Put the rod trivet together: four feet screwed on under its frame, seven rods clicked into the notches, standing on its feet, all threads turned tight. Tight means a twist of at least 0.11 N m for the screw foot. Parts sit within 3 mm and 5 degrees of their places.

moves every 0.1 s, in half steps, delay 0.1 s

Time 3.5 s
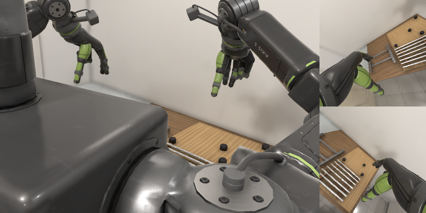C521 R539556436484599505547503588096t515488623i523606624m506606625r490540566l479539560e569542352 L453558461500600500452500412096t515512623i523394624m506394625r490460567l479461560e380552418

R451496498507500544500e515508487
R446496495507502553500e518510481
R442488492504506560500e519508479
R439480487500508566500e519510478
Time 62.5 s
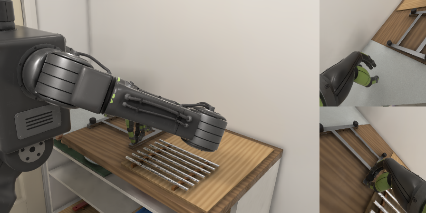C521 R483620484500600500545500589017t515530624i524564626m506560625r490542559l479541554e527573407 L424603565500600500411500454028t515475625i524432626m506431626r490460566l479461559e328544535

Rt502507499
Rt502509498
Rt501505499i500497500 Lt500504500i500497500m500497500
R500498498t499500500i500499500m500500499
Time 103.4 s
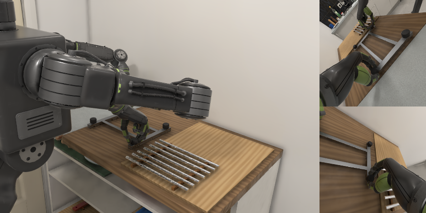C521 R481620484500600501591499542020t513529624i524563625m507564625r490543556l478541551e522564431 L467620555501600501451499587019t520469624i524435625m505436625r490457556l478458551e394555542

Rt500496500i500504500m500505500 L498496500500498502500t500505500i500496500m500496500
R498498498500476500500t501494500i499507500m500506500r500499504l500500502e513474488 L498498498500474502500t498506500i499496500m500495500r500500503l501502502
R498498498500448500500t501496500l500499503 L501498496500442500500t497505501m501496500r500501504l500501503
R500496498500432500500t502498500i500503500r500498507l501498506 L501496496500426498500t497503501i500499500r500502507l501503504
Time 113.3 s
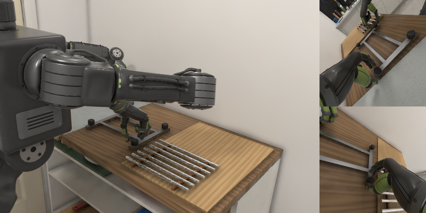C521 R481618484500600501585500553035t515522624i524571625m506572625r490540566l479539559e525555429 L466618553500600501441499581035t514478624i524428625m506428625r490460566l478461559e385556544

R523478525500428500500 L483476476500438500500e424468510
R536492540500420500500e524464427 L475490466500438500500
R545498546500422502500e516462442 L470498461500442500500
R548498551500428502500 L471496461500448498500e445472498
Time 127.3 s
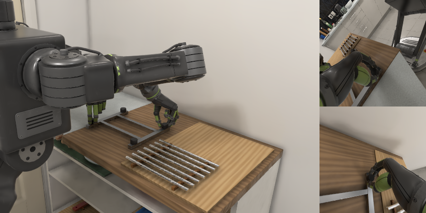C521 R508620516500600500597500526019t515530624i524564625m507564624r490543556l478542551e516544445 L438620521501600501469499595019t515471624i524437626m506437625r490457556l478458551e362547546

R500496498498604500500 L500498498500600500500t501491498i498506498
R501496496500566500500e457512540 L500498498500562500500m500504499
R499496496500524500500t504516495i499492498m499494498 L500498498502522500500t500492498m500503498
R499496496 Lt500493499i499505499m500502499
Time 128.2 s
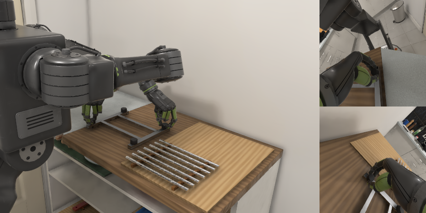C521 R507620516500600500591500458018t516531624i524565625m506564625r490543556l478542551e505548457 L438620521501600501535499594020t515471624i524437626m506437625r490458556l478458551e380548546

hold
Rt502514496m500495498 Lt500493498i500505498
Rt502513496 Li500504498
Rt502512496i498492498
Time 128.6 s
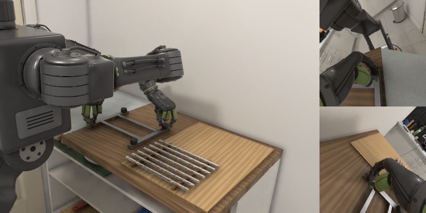C521 R507620516500600500591500458019t516531624i524565625m506564625r490543556l478542551e505548457 L438620521501600501535499594020t515472624i524438626m506437625r490458558l479459553e379548546

Rt501506498i499496499m500498499 L500498498t500497500i499502500m500501500
R501496496t500501500i501500500m500499500 Lt500500501i500500501m500501500
Rt500498500i501502500m500502500 L500498500t500502500i500498500m500498500
R501496496500498500500t500496500i500504500m500504500 L500498500500498500500t500504500i500496500m500496500
R500496498500474500500t500494500i499506500m500507500r500499502l500499501 L498498498500476500500t500507499i500491499m500492499r500501502l500500501e481498502
R500496498500434500500t500494500i499504500m500505500r500497503l501497503 L498496498500436500500t500504500m500493500r500500502l500501504
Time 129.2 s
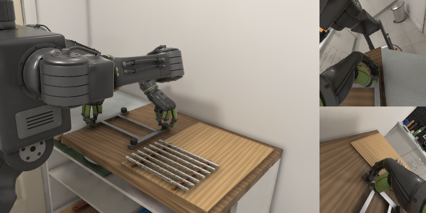C521 R508620516500600500591500458024t515528624i525567626m506566625r490543556l478542551e505548457 L438620522501600501534499594024t515474625i524435626m506435626r490458558l479459553e379548546

R499494496500406500500t500497500r500498506l500498505 L498494498500410500500t500501500i500496500m500496500r500500502e420492503
R499494494500398500500m501500500r500499504 L498492498500402500500r500500502l500501504
R499496494502398500500l500500502e553470436 L499492496500402500500i500501500r500500502l501501503
R501496496502396500500r500500502l501500502 L501494496500402500500m500501500r500500502
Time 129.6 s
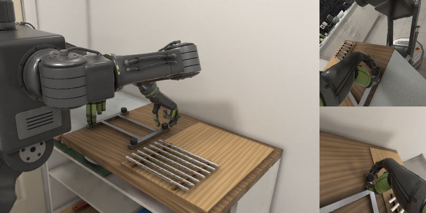C521 R508619516500600499596500527033t515523624i524571626m506571625r490540561l478539556e515543447 L438620522500600501468499595034t515478624i524428626m506429625r490458562l478460558e365547546

R503496497500396500500 L500496498500408498500r500500502e431480489
R503498497500398502500r500500502 L500496498500420498500r500500502l500500501
R502498498502402502500r500500502l500500502e529486443 L501496496500430498500
R501500496502412502500r500500502 L501496496500442500500r500501501
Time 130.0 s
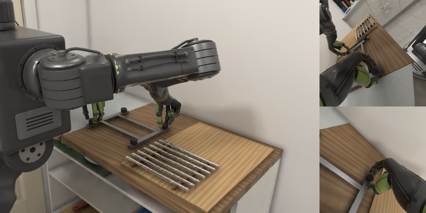C521 R508619516501600499557500582033t515523624i524571626m507571625r490540563l479539557e524538432 L438619522500600501421499561033t515478624i524429625m506429625r490458564l479461559e350543544

R502498498502426502500r500500502l500500502 L499496496500450500500r500501501
R502498500502440500500e502488492 L499498496500454500500
R504496501502452500500e503506495 L499498496500454500500r500501501
R502498498500460500500 L498498498500452500500
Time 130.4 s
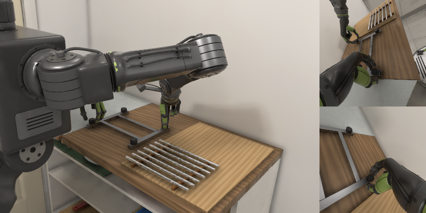C521 R508619516500600499504501600033t515523624i524571626m507571625r490540566l479539559e526535427 L438619522500600502404500526033t515478624i524429625m506429625r490459565l479461560e346540543

R500498498500460500500 L500498498500448500500
R500500498500458500500 L500500498500440500500
R500500498500454500500 L500500498500430500500
R500500498500448500500 L502500498500422500500
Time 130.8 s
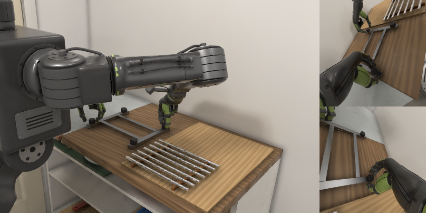C521 R508619516500600499469501595033t515523624i524571626m507571625r490540566l479539560e528540425 L437619521500600501402500481033t515478624i524429625m506429625r490460566l479461560e344546542

R500500498500438500500 L502500498502414500500e560534515
R500502498500428500500 L502500498502406500500
R500502500502418500500 L502500498500402500500
R498502500502408500500e455530576 L501502496500400502500e609546505
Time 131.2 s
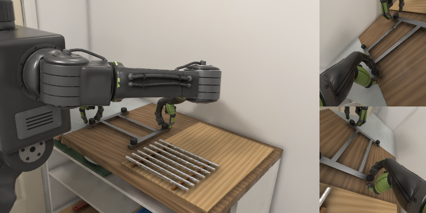C521 R508619516500600499428501570033t515523624i524571626m507571625r490540566l479539560e526552427 L438619521501600501434501425033t515478624i524429625m506429625r490460566l479461560e355554544

R496500499500424500500 L501502496502422502500
R497498497500462500500 L498500498502462502500
hold
L499498496
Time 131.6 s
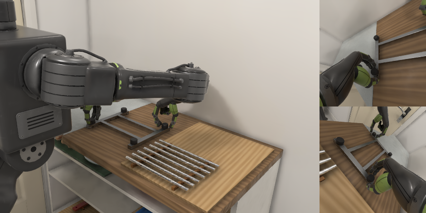C521 R508620516499600500406499534033t515523624i524571626m507571625r490540566l479539560e519556439 L438620521501600501473501404033t515478624i524429625m506429625r490460566l479461560e372562544

R500496498
hold
hold
hold
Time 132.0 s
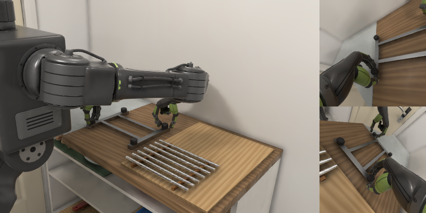C521 R508620516500600500406500534033t515523624i524571626m507571625r490540566l479539560e519556440 L438620521500600501473501404033t515478624i524429625m506429625r490460566l479461560e372562544

hold
R497498497 L498498498
hold
hold
hold
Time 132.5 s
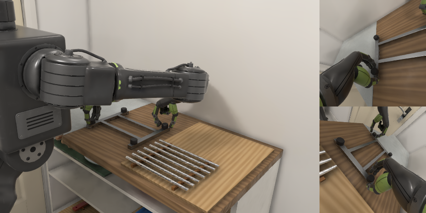C521 R508620516500600500406500534033t515523624i524571626m507571625r490540566l479539560e519556440 L438620521500600501473501404033t515478624i524429625m506429625r490460566l479461560e372562544

Rt500505500i500494500m500496500 Lt500495500i500505500m500505500
R500498500 L500498500
Rt500505500i500494500m500496500 Lt500495500i500505500m500505500
Rt500504500i500496500m500496500 Lt500495500i500505500m500504500
R498498498500502500500t500506499i500496499 L498498500500502500500t500496499i499502499m500502499
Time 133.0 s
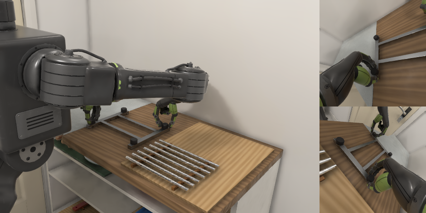C521 R508620516500600500406500534024t515527624i524566626m507567625r490540566l479539560e519556440 L438620521500600501473501404024t515473624i524434625m506434625r490460566l479461560e372562544

R498498498500508500500t501517495i499491497m499493497r500500497l500500498 L498498498500510500500t501487496i499506498m500506497r500500498l500500498
R498498498500536498500t502523492i498489496m499491496l501500497 L498498498500544500500t502483494i498507497m500508496r500500497l501500497
R498498498500566498500t502519494i498491497m499493497r500500497e537484440 L498498500500580500500i499508498r500500497e418460503
R499496496502576500500i498490497r500500497l501501497 L498496500500594498500t501483494i499509498m500508497r500500497l501499497
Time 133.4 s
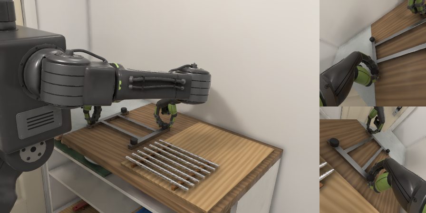C521 R508620516501600499414501551018t514530624i524564625m506563624r490540563l479539557e521556436 L438620521500600500452500412019t516470624i523436625m506436624r490460564l479461557e368560545

R498496498502572500500t503516495 L498496500500592498500t501478492i499511496m500510496r500500497
R498498498500564500500t504518494m500492497r500500497l500500498e517462469 L498496500500586498500t501476491i498513496m500512496r500500497l500500498e425460488
R500496498500558502500t504519494i499489497r500500497l500500498 L500496500500578498500t501475490m500512495r500500497l500500498
R500496498502552502500t503516495i499490497m501493498l500500498 L500496498500570498500t501476491l500500498
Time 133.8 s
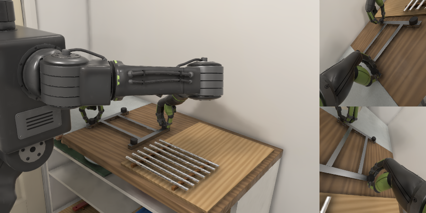C521 R508620516501600499450501587018t514530624i524564625m505564624r491540560l479540555e527549426 L438620521500600501408500460018t516469623i524436625m506436625r490460560l479460555e349551543

R498498498502546500500t503513497i499491498m501495499r499501498l500501498 L500496498498562498500t500478492i498511496m499510496r500499497l500499498
R498498498500540500500t503512497i498492498r499501498l500501498e493448513 L500496500498556500500t500481493i498510496m499509496l500499498
R498498498498536500500t503511497i498493498e490456516 L500496500500550500500t500482494i498509497m500508497
R498498498500536500500t503510497i498494498m499496498r500501499l500501499e494476509 L500496500500544498500t500483495r500499499l500499499
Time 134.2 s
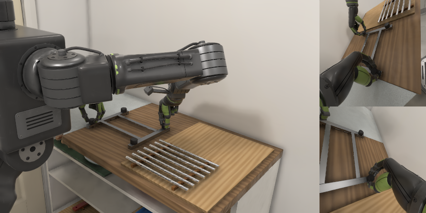C521 R508620516500600500481500598019t515530624i524563626m507564625r490541557l479541552e527539426 L438620522500600501400500504018t516469624i524436625m505436625r490459557l478459552e345544542

R499498496500534500500t502509497m499497498l500501499 L500496500500540498500e512486503
R499498496500536500500t502509498m500497499r500502499 L500496500502538500500r499498499
R498498498500542500500 L500498498502538500500t500483494i499508498
R498498498500554500500t502512497i499493498m500496499 L500498498500540500500
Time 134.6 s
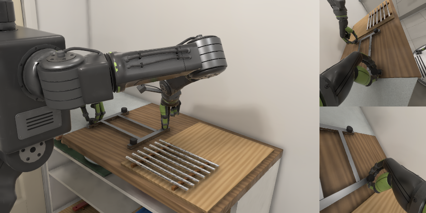C521 R508620516500600499507501600020t515529624i523563625m506564625r490542556l478542551e526535427 L438620522500600502406500533018t516469624i524436625m506436625r490458556l478458551e347540543

R500498498500566500500t503514496i499492498m500495498 L500496498500544500500t500485495m500507497
R500498500500582500500t503515496m500494498 L500498498500552500500
R500498500500594500500t504516495i499490497m500493497e474520554 L500498498500560500500t499485495
R498498500500602500500m500494498 L500496498500574500500
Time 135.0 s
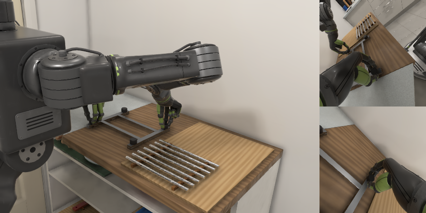C521 R508620516500600499550501587019t515529624i524563626m506564625r490543556l478542551e525540430 L438620523500600502420499559018t516469624i524436625m506436625r490457556l478458551e350543544

R498498500500608498500t503515496i498491498e453518576 L500498498500586500500
R498498500500612498500 L500498498500596500500e578514510
R498498500500612500500t503513497i498492498m499495498e439530575 L500498498500602500500
R498498498498612502500t504512497i499493498e434524570 L500498498500606500500
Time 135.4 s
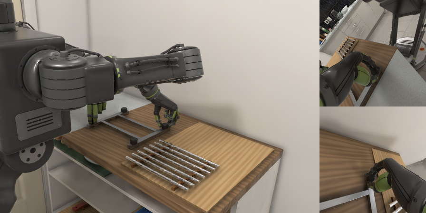C521 R508620516500600501599499516019t514530624i524563626m507564625r490543556l478542551e516545445 L438620523501600501478499598018t515469624i524436625m506436625r490457556l478458551e363546546

R498498498498602500500t504511497m500496498 L502498498500600500500t501484495
R497498497498564500500t503510498i499494498m500497499 L500498498502564500500
R497498495500524500500t503509498i499495498
Rt503507498m500497499 L499496496502504500500
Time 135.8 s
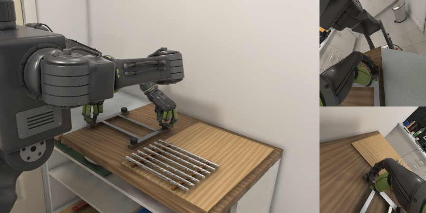C521 R508620517500600500591500458019t515529624i524563626m506564625r490543556l478542551e505550456 L438620522501600500535500594018t515469624i524436625m506436625r490457556l478458551e380547546

Rt502506499m500498500r500500501l501499501
Rm500498499r500499502l501499502 L500498498
Rt501505499i499496499m500498499r500500501l500500501 Lt500488496i499506498m500506498
R498498498t500502500i500499500m500499500r500500499l500501499 Lt500496499i500502499m500502499
Rt500499500i500501500m500501500 L498496498t500501500i500499500m500499500
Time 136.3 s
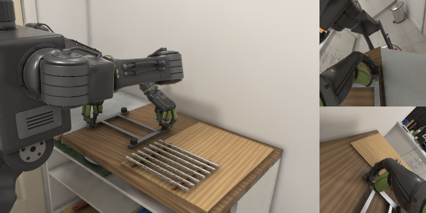C521 R508620516500600500591500458020t516529625i524564626m506564625r490543557l478542552e505550456 L438620522501600500535500594019t515470624i524436625m506435625r490457556l478458551e380547546

R498498498500498500500t500497500i500503500m500503500l500500499 L498496498500498500500t500503500i500497500m500497500
R498498498500490500500t500495500i500505500m500505500e502490498 L498498498500490500500t500505500i500495500m500495500
R500496498500456500500t500495500i500507500m500506500r500498503l501498502e525480479 L498498498500456500500t500506500i500495500m500495500r500500503l500501501
R501494496500418500500i500504500m500504500r500498506l501497503 L498496498502420500500r500501504l501502505
R501492494500400500500r500500505l500499504e555466444 L498492498502402500500m500499500r500502507l500501504e412492502
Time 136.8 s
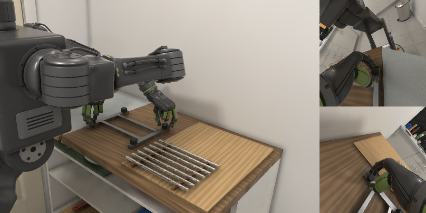C521 R507620517500600500593500464028t515525625i524569626m506568625r490542556l478542551e507548455 L438620522501600500528500596027t515474624i524432625m506431625r490457556l478458551e377547546

R501494496500398502500r500500503l500499503e555464436 L499492496500400500500i499500500r500501504e415488496
R501496496500398502500r500500502 L498496498500400500500r500499503l500500502e416484492
R501498496502398500500r500500502l500500502 L498498498500402500500r500500502
R501496496502398500500r500500502l501500502e541482431 L499496496500412498500r500500502
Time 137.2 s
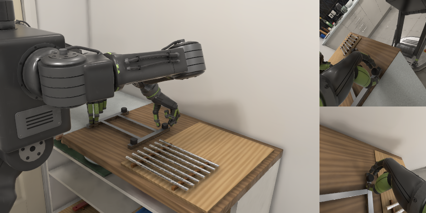C521 R508619516500600499589500545034t515523625i524572626m506571625r490541562l478539556e518541442 L438620522500600501451499587033t515477624i524430625m506429625r490459563l478460556e358545546

R503496497500398502500r500500502 L501494496500426498500l501500502
R502496498500408502500r500500502l500500502e522482454 L501496496500438500500r500501501e481472494
R504498499502418502500l500500502 L501496496500448500500r500501501e487486495
R504498499502432502500r500499501 L498498498498454498500r500501501l500500501
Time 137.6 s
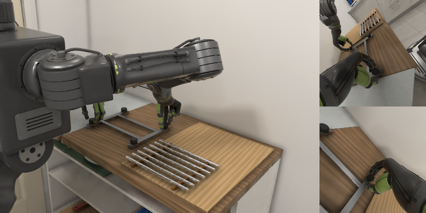C521 R507619516501600498535501594034t515523625i524572626m506571625r490541565l479539558e526537429 L438619522500600502411499546033t515477624i523430625m506429625r490459565l479460558e349540543

R502498500502446500500e504502491 L497500497500456500500l500501501
R502496500502454500500 L498498498500456500500
R502500498502458500500 L501498496500452500500
R502498498502458500500 L501500496500444500500
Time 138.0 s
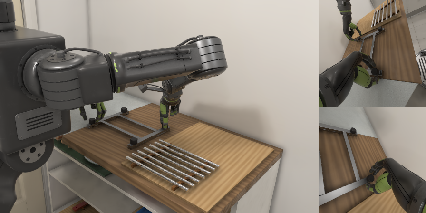C521 R508619516500600499492501600034t515523625i524572626m506571625r490540566l479539559e527536426 L437619522500600501401500515033t515477624i523430625m506429625r490460566l478461559e345541542

R500500498500456500500 L500500498502436500500
R500500498500450500500 L502498500502426500500
R500500498500442500500 L502498498500418500500
R500500498500432500500 L503500497500408500500
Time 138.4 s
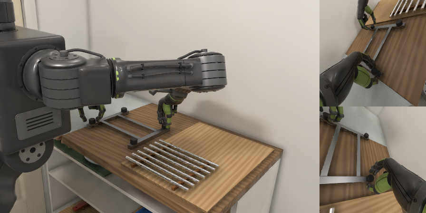C521 R508619516500600499460501591034t515523625i524572626m506571625r490540566l479539559e528545425 L438619522500600501405500468033t515477624i523430625m506429625r490460566l478461559e346549542

R498500498500424500500e476540544 L503502497500402500500e596544512
R500502500500414500500 L502502498500400500500e610534509
R500500500502414500500 L500502498502406502500
R497500497502444500500 L500500498502440502500
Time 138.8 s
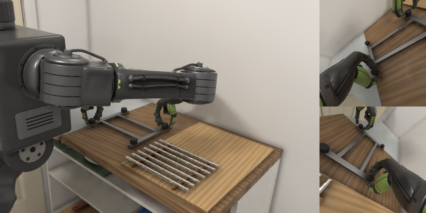C521 R508620516500600499417500556034t515523625i524572626m506571625r490540566l479539559e523554433 L438620521501600500449501414033t515477624i523430625m506429625r490460566l478461559e363558545

Le531504498
hold
hold
hold
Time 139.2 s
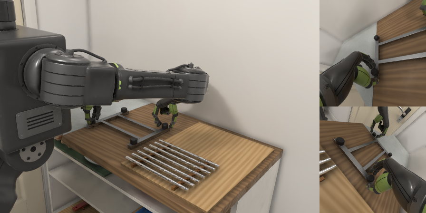C521 R508620516499600500406499534034t515523625i524572626m506571625r490540566l479539559e519556439 L439620521501600501473501404033t515477624i523430625m506429625r490460566l478461559e372560544

hold
R500500500
hold
R500498498 L498498498
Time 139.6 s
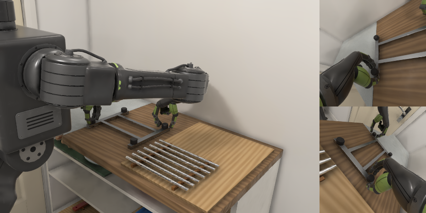C521 R508620516500600500406500534034t515523625i524572626m506571625r490540566l479539559e519556440 L439620521500600501473501404033t515477624i523430625m506429625r490460566l478461559e372560544

hold
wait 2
Rt500506500i500493500m500495500 Lt500496500i500504500m500505500
R498498500
Rt500506500i500493499m500495500 Li500504500m500505500
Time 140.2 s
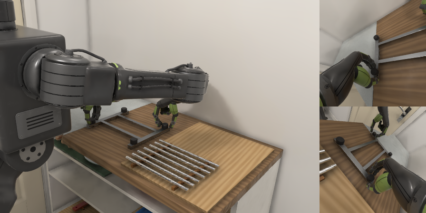C521 R508620516500600500406500534028t515526625i524568626m506569625r490540566l479539559e518556440 L438620521500600501473501404029t515476624i523432625m506432625r490460566l478461559e372560544

Rt500502500 Lt500497500i500504500m500504500
Rt500511497i499493498m500496498r500501499l500500499 Li500504500
R498498498500508500500t502521492i498488496m500491496r500500497l500500498 L498498498500510500500t500497500m500499500
R499498496500536500500t502525491i497486496m500490496l501500497 L498498498500546500500t500497501i500499500m500499500
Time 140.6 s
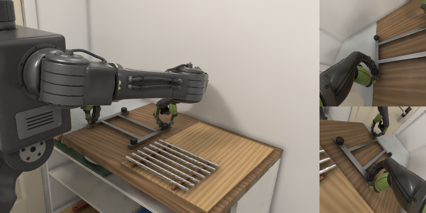C521 R508620517500600500406500534021t515529625i524564625m506565625r490540566l479539559e518556440 L439620521500600501473501404022t515473624i523435625m506435626r490460566l478461559e372560544

R499496496500564500500t502519493i498488496m500493497r500500497e538486439 L498498498500582500500t500495499i500503499m500504499
R499496496500574500500t503514496i498491498m500496499r500500497l501501497 L497498497500594500500t501482494i499510497m500511496r500499498l501499498
R498496498500574500500t504515495i498490497r500500497e528466453 L496498499500592498500t502471488i498515495m499516493r500500497e408460489
R498496498500566498500t504516495m499494498r500500497l500500498 L498498500500586498500t501476491i498513496m499514494r500500497l501499497
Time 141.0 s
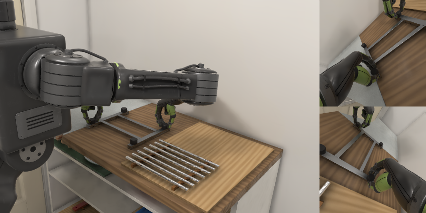C521 R508620516500600499426500567018t513531624i524564625m506564624r490540562l479539556e525554430 L438620521499600501430500428019t516470624i524437625m506435625r490460565l479461559e358554545

R498496498500558500500t504513496i498491497m499495498r500500497l500500498 L498496502500578498500t501478492r500500497
R498496498502552500500t504514496i498490497l500500498 L498496502500570498500t500480493m500513495r500500497l500500498e467460493
R500496498502546500500t504512497i499492498m500496499r499501498l500501498 L498498500498564498500t500482494i498510497m500512496r500500497l500500498
R500496498500540500500t503510497m500498499 L500498500498556500500t499484495i498509497m500510496r500500497l500500498
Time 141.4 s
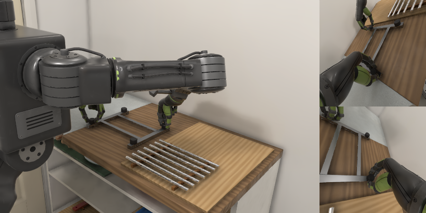C521 R508620516500600500467500594019t515530624i524564626m506563624r491540558l479540553e528545425 L438620522500600502401500485017t517469624i524438625m506436625r490460561l479460555e346547543

R498496498500538500500l500501499 L500498500500550500500t499486496i499508498m500509497r500499497l500499498
R498498498500536500500i498492498r500501499l500501499e494480509 L500496500500544498500t498491497i499506498m500507497r500499497l500499498e507480504
R498498498500534500500 L500496502500540498500t498493498i499504499m500506498l500499498e502500500
R498496498500538500500 L500498502500536500500t498494498i499503499m501505498r500499498l500499498
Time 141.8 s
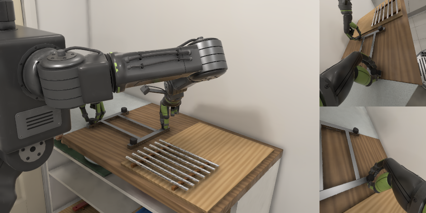C521 R508621516500600500493500600019t515530624i524564626m506563624r490541557l478541551e527537426 L438620522500600501402500520018t516470624i524438625m506436625r490459558l478459553e347540543

R498496498500544500500t502512497r500502499 L500498500502536500500e507508504
R498498500500554500500m500497499 L498498498502538500500t499492498r500499499
R500496500500566500500 L498498498500544500500t499490498i500504499m500506498r499498499
R500496500500580500500t503513496i499491497e484518535 L500498498500552500500t500489497i500505499
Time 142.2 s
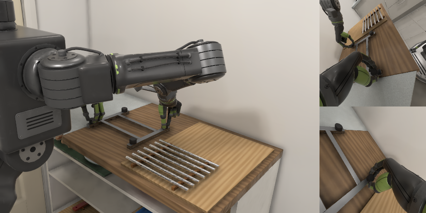C521 R508620516500600500529500596019t515530624i524564626m506563624r490543556l478541551e526538427 L438620523500600502411499546019t515471624i523438625m507436625r490458556l478458551e348542543

R500498500500594500500t503515496m500496499 L500498498500560500500t500488497m499507498
R498498500500602500500t503516495i498490496m500495498e463518566 L500498498500574500500e547520510
R500496498500608500500t504517495i498490497 L500498498500586500500t500489497
R500496500500610500500e445522576 L502498498498596500500t500490497m500507497e579512511
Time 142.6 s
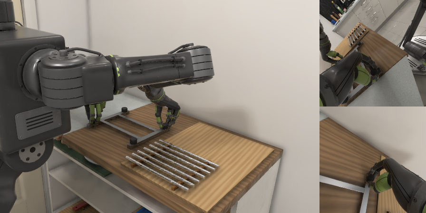C521 R508620516500600500584500554018t514530624i524564625m506563624r490543556l478541551e522543437 L438620523500600501444499583018t516471624i524439625m506436626r489457556l478458551e355546545

R498498498498612500500 L503498497500604500500
R498498498498610500500e434528572 L503498497500608498500t499491498i499503499m500506498e602504501
R499496496498602500500e436524560 L501498496500600500500t499491498m500505498
R497496495500566500500 L500498498502564500500
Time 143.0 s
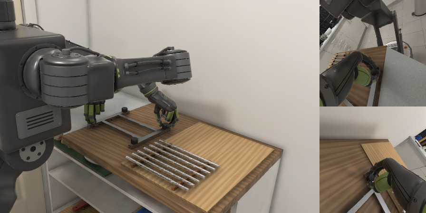C521 R508620517500600500597500476018t515531624i524564626m506563624r490543556l478541551e510548452 L438620523501600500517500599019t516471624i524439625m506437626r489457556l478458551e373548546

R497496495500524500500 L500498498t499491498
Rt503512497i498490497m500497499
Rt502509497i498491497m500498499
hold
